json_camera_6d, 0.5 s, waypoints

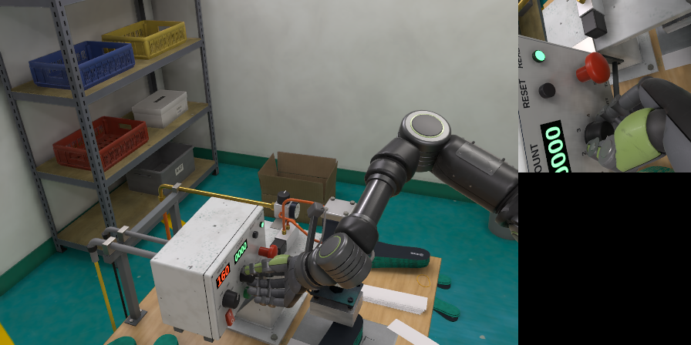R -14 189 905, -96 8 27, 27 47 84, 21, tips 18 35 112, 24 72 114, 6 72 114, -11 67 112, -28 70 99. Camera 1639, -6 -87 -48
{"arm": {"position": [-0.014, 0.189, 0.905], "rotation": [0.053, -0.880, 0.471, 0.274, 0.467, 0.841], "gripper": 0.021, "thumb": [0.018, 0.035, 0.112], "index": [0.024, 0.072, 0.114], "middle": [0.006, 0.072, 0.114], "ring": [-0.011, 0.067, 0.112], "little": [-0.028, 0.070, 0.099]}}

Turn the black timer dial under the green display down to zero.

{"arm": {"position": [-0.015, 0.191, 0.905], "rotation": [-0.115, -0.993, 0.022, 0.386, -0.024, 0.922], "gripper": 0.006, "thumb": [0.023, 0.072, 0.090], "index": [0.023, 0.048, 0.108], "middle": [0.006, 0.061, 0.111], "ring": [-0.011, 0.067, 0.112], "little": [-0.028, 0.069, 0.099]}}
